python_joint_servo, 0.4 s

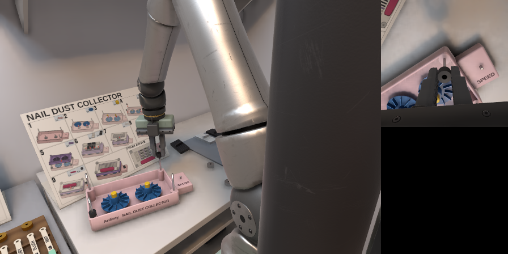R joints 10 26 -3 111 2 43 31, 504 -104 111, 0 0 -100, -71 -70 0, 17. Torso joints 497. Base. Camera -109 265 492, 71 -59 -39, -65 -76 -5
arm.servo_j([0.176, 0.460, -0.053, 1.929, 0.030, 0.756, 0.544])
arm.gripper.move(0.017)
torso.move(0.497)
base.move(0.000, 0.000, 0.000)

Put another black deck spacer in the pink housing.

arm.servo_j([0.179, 0.520, -0.050, 1.950, 0.037, 0.672, 0.537])
arm.gripper.move(0.000)
